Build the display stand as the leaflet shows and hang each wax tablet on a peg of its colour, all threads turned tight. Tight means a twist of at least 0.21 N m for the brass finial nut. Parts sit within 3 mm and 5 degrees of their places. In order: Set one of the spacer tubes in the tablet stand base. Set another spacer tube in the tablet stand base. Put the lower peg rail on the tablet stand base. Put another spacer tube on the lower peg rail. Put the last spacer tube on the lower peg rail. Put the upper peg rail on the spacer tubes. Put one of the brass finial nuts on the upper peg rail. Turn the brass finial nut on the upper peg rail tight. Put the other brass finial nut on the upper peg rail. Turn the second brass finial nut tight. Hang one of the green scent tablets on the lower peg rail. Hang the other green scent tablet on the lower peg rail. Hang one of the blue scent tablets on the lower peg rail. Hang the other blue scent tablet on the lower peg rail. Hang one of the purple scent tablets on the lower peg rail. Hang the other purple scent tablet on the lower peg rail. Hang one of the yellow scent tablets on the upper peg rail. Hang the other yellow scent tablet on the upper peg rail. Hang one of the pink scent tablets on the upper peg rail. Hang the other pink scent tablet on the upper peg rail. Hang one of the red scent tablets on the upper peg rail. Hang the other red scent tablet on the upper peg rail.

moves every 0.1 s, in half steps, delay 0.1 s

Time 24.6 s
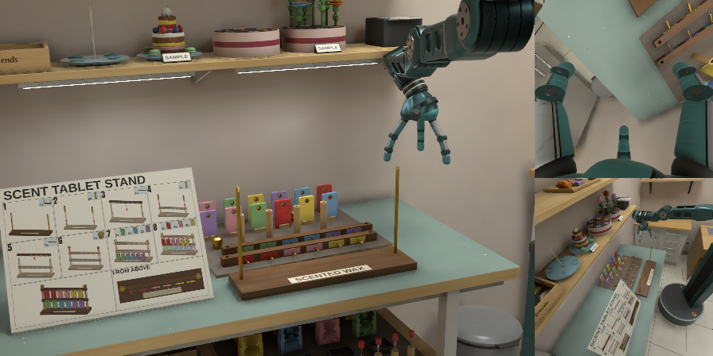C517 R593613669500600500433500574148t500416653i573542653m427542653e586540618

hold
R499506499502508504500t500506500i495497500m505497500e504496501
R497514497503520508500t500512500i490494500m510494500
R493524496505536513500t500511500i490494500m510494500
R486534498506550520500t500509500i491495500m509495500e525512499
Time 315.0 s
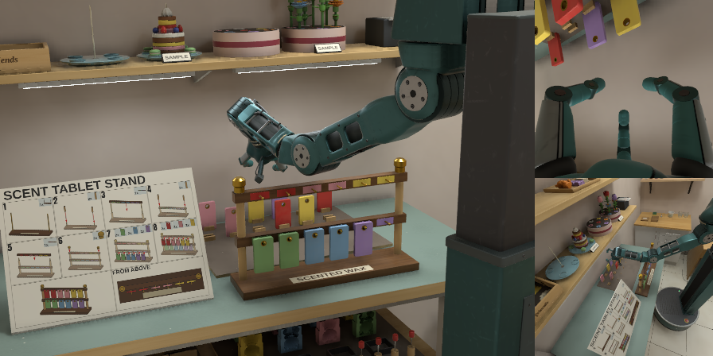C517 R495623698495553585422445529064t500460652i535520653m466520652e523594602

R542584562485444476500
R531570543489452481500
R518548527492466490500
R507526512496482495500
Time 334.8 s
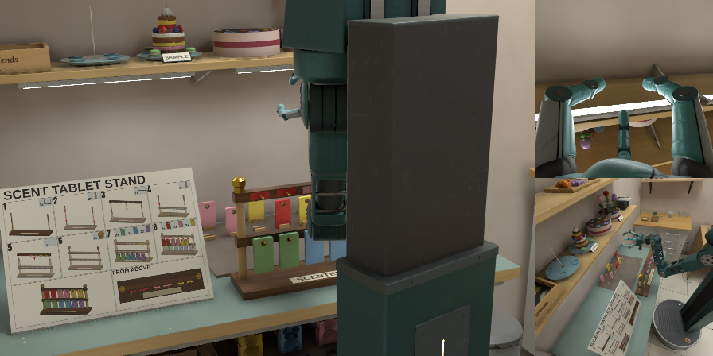C517 R514576664448509585425447460064t500460652i535520653m466520652e527622574

R480584588437476501500
R471588584445486497500
R460594582454496493500
R450600575466506487500
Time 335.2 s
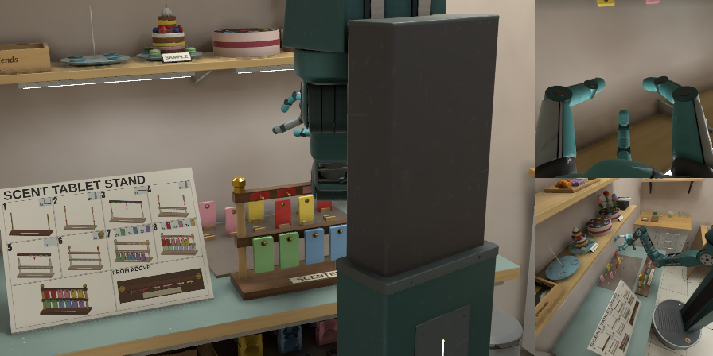C517 R509596682436542564431432475064t500460652i535520653m466520652e530606590

R443602568477510480500
R440604561489514476500
R439606555499518473500
R441604545507518468500
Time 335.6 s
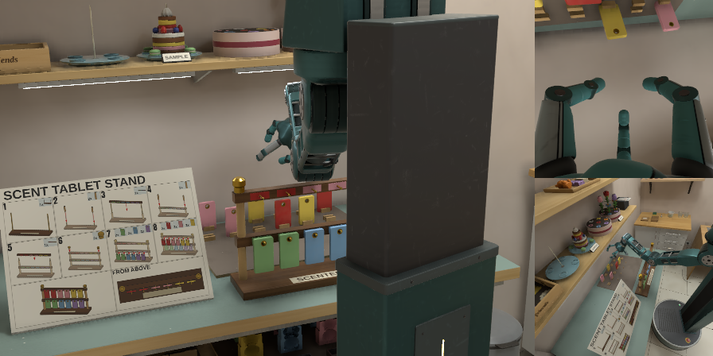C517 R497619696447559561421439490064t500460652i535520653m466520652e520596597

R447596537512518467500
R459582525514516471500
R469562513514512478500
R482538505511506488500
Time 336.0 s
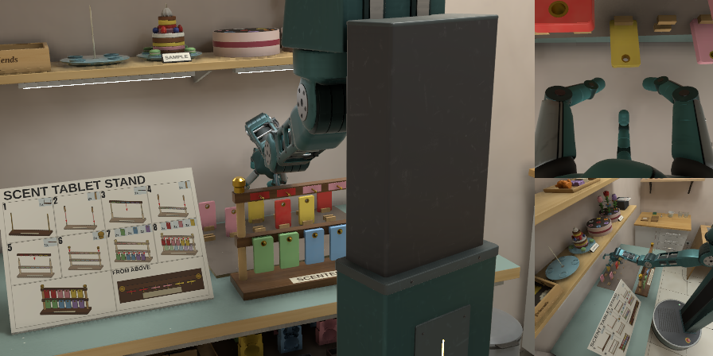C517 R488638704468563571409458497064t500460652i535520653m466520652e507591598

R492516502
R497502501
hold
hold
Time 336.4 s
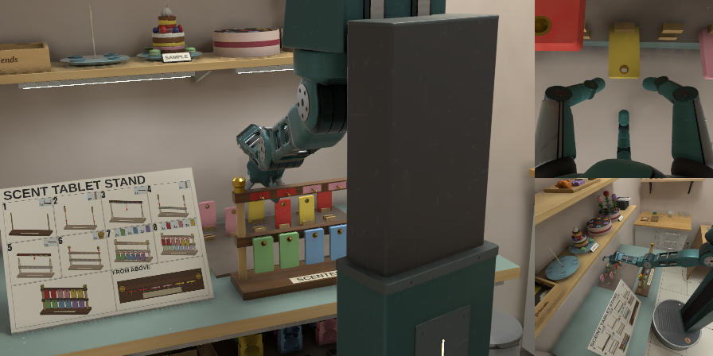C517 R486642704471561574408461497064t500460652i535520653m466520652e504589598

hold
R499518497503500499500
R499534497504500501500
R499540497506502502500
R500532500506502502500t500502500i497498499m502499500
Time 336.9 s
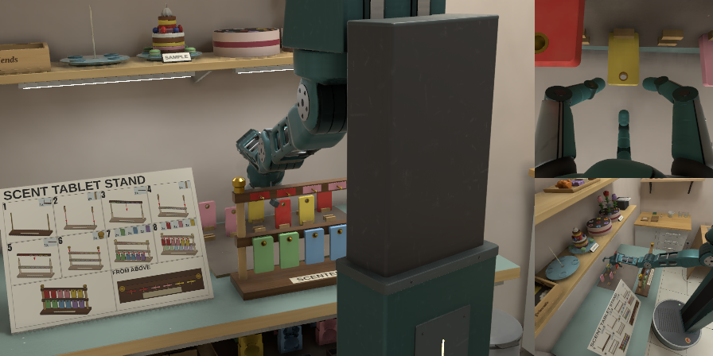C517 R486645704471560575408461496064t500460652i535520653m466520652e504590598

R500520500503500502500t500505500i495497499m504498500
Ri495497500
Rt500505500i496498500m504498500
Rt500504500i496498500m503498500
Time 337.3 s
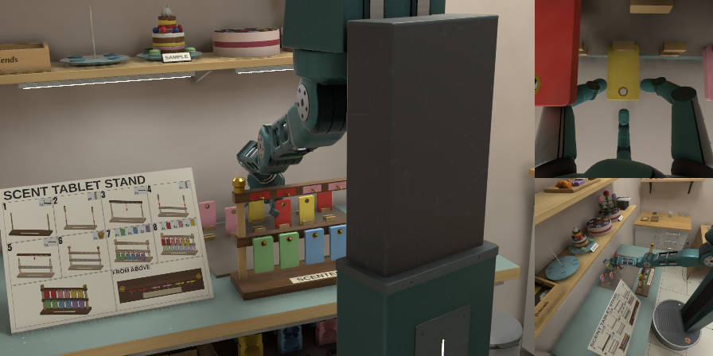C517 R486650704471557577409460495056t500464652i531518652m469518652e503588599

Rt500501500i499499500m501500500
Rt500503499i494497498m504498499
Rt500506498i491495497m507496498
R500496500
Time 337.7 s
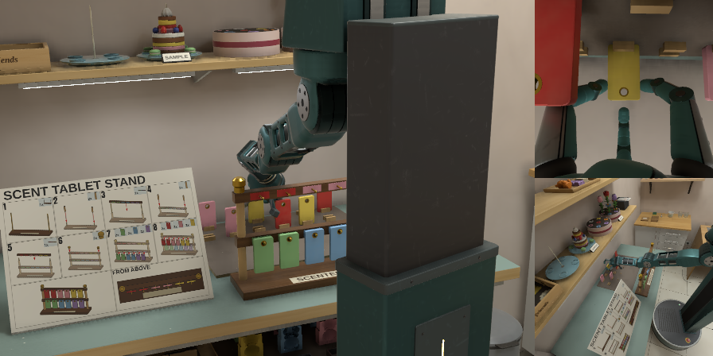C517 R486650704471557577409460495052t500465652i530517652m471517652e504588599

R500484500497500498500t500507498i492495498m505497499
R500472500495500497500
R500466500492500497500
R498468499492500497500
